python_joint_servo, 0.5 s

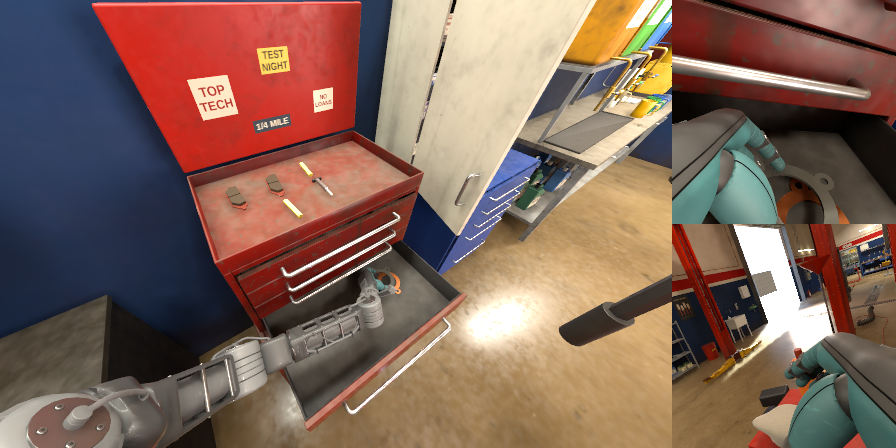R joints -3 36 29 143 -6 -97 96, 425 -537 501, 80 -23 -56, -15 -97 19, 96, tips 15 -12 123, 21 106 124, 4 106 125, -13 107 122. L joints 23 11 -33 71 -34 -57 135, 687 196 108, 72 -23 -66, -31 -95 0, 47, tips 16 -4 125, 16 -87 126, 6 -45 63, -11 -43 56. Torso joints 593. Base. Head 38 45. Camera 224 50 860, 56 43 -71, 61 -79 0
right.servo_j([-0.056, 0.631, 0.510, 2.488, -0.110, -1.692, 1.678])
right.gripper.move(0.096)
right.move_thumb(0.015, -0.012, 0.123)
right.move_index(0.021, 0.106, 0.124)
right.move_middle(0.004, 0.106, 0.125)
right.move_ring(-0.013, 0.107, 0.122)
left.servo_j([0.402, 0.186, -0.582, 1.237, -0.592, -1.000, 2.364])
left.gripper.move(0.047)
left.move_thumb(0.016, -0.004, 0.125)
left.move_index(0.016, -0.087, 0.126)
left.move_middle(0.006, -0.045, 0.063)
left.move_ring(-0.011, -0.043, 0.056)
torso.move(0.593)
base.move(0.000, 0.000, 0.000)
head.move(0.661, 0.787)

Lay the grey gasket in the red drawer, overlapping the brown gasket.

left.servo_j([0.382, 0.181, -0.588, 1.245, -0.612, -1.003, 2.381])
left.gripper.move(0.032)
left.move_thumb(0.017, -0.039, 0.121)
left.move_index(0.018, -0.054, 0.121)
